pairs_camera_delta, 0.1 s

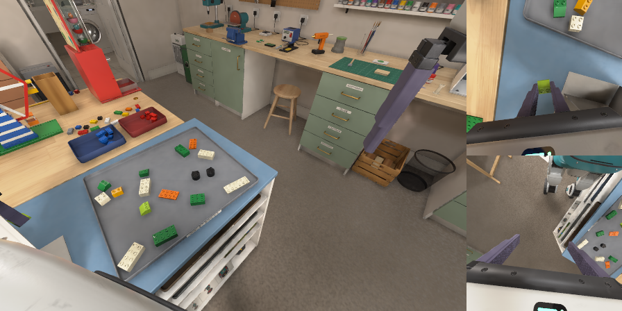R 269 -3 256, 0 71 71, -94 -24 24, 128. L -600 172 513, 0 70 71, 93 25 -25, 30. Base. Head 20 45. Camera 1367, 0 -71 -71

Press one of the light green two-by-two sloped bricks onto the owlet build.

R: position x=+0 y=+0 z=+0 rotation rx=+0.0 ry=+0.0 rz=-0.1 | L: position x=-42 y=+25 z=-26 rotation rx=+0.0 ry=+4.2 rz=+4.2 grip=-10 | base forward=+0 left=+0 turn_left=+0.0 | head pan=-0.1 tilt=+0.0
